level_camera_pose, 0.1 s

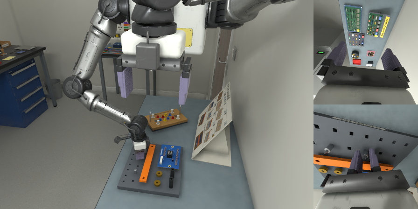R -81 728 783, 0 100 0, -22 0 98, 21. L -4 173 351, 0 100 0, 97 0 -24, 94. Base. Camera 779, 0 50 87, 100 0 0
R480682446500600500478500598021 L499543338500600500597500476094 B500500500

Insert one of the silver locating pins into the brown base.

R480684446500600500478500598021
